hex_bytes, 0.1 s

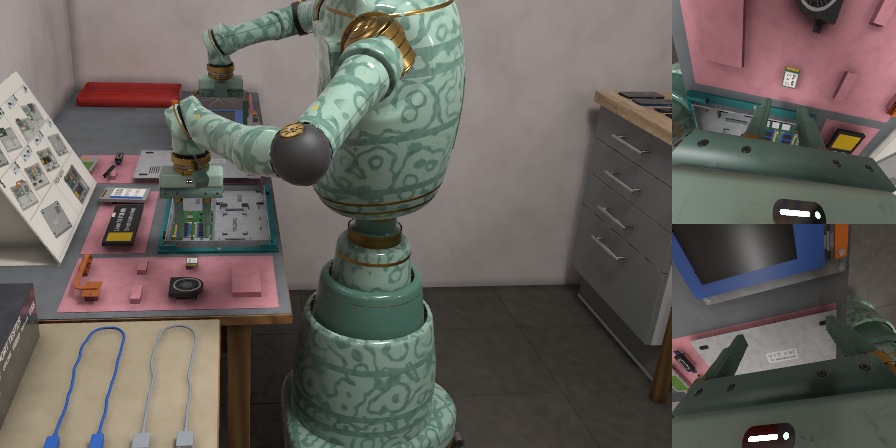R -272 555 1903, 0 100 1, 99 -1 13, 110. L -237 583 1280, 1 100 0, -99 1 -13, 35. Base. Camera 1446, 2 40 92, 100 -5 0

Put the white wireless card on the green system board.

80080080080080080000085680784B800800800AD9800800800
